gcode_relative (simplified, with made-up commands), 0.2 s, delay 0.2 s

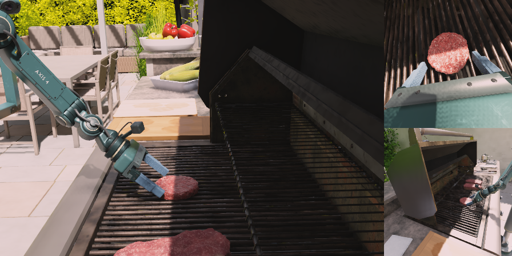R 450 306 954, 75 -2 -66, -3 -100 0, 110. Camera 532 -574 1372, 0 95 -30, 100 -1 -2

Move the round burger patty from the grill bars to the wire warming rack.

G91 G1 X13.0 Y-1.2 Z-1.6
